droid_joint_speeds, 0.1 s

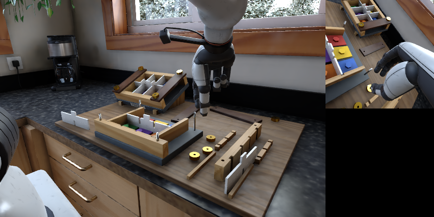R joints 20 3 115 31 58 -104, 570 -42 133, 5 2 -100, 76 65 5, 32, tips 21 40 177, 33 93 178, 9 93 178, -14 57 94, -31 55 85. Torso joints 520. Base. Camera 76 -392 334, 65 68 -33, 72 -70 -3

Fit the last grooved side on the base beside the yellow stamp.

[0.29, 0.74, -0.95, -0.73, 1.42, -1.41, 0.76, 0.000, 0.000, 0.000, 0.000, 0.000, 0.000, 0.000, 0.000, 0.000, 0.000, 0.000, 0.000, 0.000, 0.000, 0.000, 0.000, 0.000, 0.000, 0.00]
